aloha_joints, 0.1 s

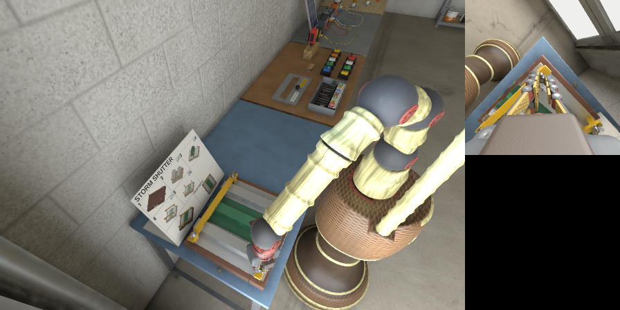R joints -61 16 35 90 -1 38 -77, 300 489 932, 0 -1 -100, 66 76 0, 12. Torso joints 259. Base. Camera 226 769 1834, 34 -57 -75, -87 -49 -3
[-1.070, 0.288, 0.610, 1.576, -0.009, 0.665, -1.350, 0.09, 0.259, 0.000, 0.000, 0.000]

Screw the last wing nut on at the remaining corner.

[-1.070, 0.293, 0.615, 1.575, -0.010, 0.655, -1.349, 0.00, 0.259, 0.000, 0.000, 0.000]
